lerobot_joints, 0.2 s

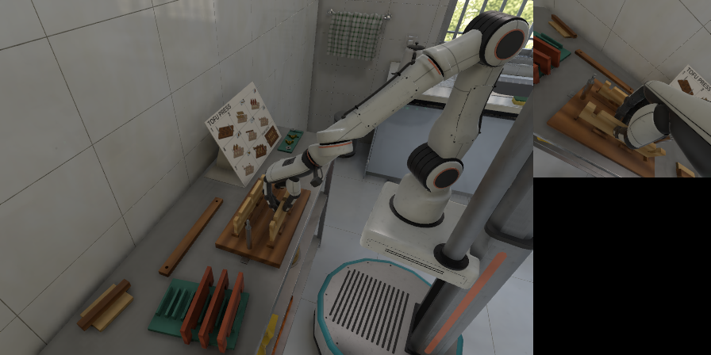R joints -40 -8 139 -55 28 64, 436 252 116, 0 0 -100, 99 16 0, 6, tips 22 53 176, 34 79 178, 9 80 178, -15 60 80, -31 59 72. Torso joints 499. Base. Camera 113 884 799, 40 -67 -63, -86 -51 0
{"j1.pos": -40.0, "j2.pos": -8.3, "j3.pos": 138.8, "j4.pos": -55.2, "j5.pos": 28.0, "j6.pos": 63.7, "grip.pos": 4, "thumb_x.pos": 21.7, "thumb_y.pos": 52.6, "thumb_z.pos": 175.9, "index_x.pos": 34.4, "index_y.pos": 79.3, "index_z.pos": 177.6, "middle_x.pos": 9.0, "middle_y.pos": 79.8, "middle_z.pos": 177.5, "ring_x.pos": -14.5, "ring_y.pos": 60.1, "ring_z.pos": 79.5, "little_x.pos": -31.1, "little_y.pos": 59.3, "little_z.pos": 72.5, "t1.pos": 498.9, "forward.pos": 0.0, "left.pos": 0.0, "turn_left.pos": 0.0}

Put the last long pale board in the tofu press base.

{"j1.pos": -40.5, "j2.pos": -8.0, "j3.pos": 138.9, "j4.pos": -57.4, "j5.pos": 28.6, "j6.pos": 65.8, "grip.pos": 0, "thumb_x.pos": 25.5, "thumb_y.pos": 85.0, "thumb_z.pos": 162.5, "index_x.pos": 30.7, "index_y.pos": 63.6, "index_z.pos": 171.1, "middle_x.pos": 7.7, "middle_y.pos": 64.6, "middle_z.pos": 170.3, "ring_x.pos": -14.8, "ring_y.pos": 60.6, "ring_z.pos": 79.1, "little_x.pos": -30.2, "little_y.pos": 58.9, "little_z.pos": 73.2, "t1.pos": 498.8, "forward.pos": 0.0, "left.pos": 0.0, "turn_left.pos": 0.0}
